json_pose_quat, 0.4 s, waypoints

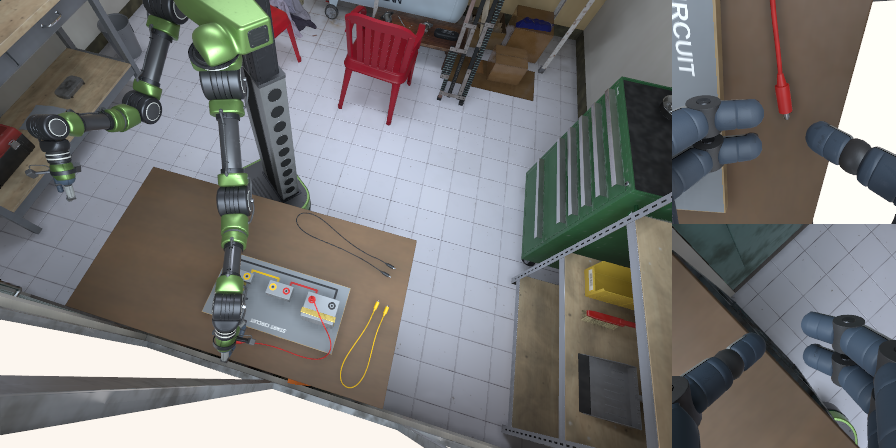R 682 157 1098, 45 -8 -89, 2 -99 10, 23, tips 0 -21 145, 12 19 146, -12 19 146. L 458 844 927, 0 0 -100, 77 64 -1, 24, tips 0 21 130, 12 -20 130, -12 -20 131. Base. Camera 293 1099 2095, -27 -33 -91, -83 56 4
{"right": {"position": [0.682, 0.157, 1.098], "rotation": [0.047, 0.972, 0.021, 0.230], "gripper": 0.023, "thumb": [0.000, -0.021, 0.145], "index": [0.012, 0.019, 0.146], "middle": [-0.012, 0.019, 0.146]}, "left": {"position": [0.458, 0.844, 0.927], "rotation": [0.001, -0.422, -0.906, 0.003], "gripper": 0.024, "thumb": [0.000, 0.021, 0.130], "index": [0.012, -0.020, 0.130], "middle": [-0.012, -0.020, 0.131]}, "base": [0.000, 0.000, 0.000]}

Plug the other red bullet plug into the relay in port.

{"right": {"rotation": [0.048, 0.972, 0.021, 0.230], "gripper": 0.024, "index": [0.012, 0.020, 0.147], "middle": [-0.012, 0.020, 0.147]}, "left": {"position": [0.459, 0.841, 0.856], "rotation": [0.001, -0.365, -0.931, -0.002]}}
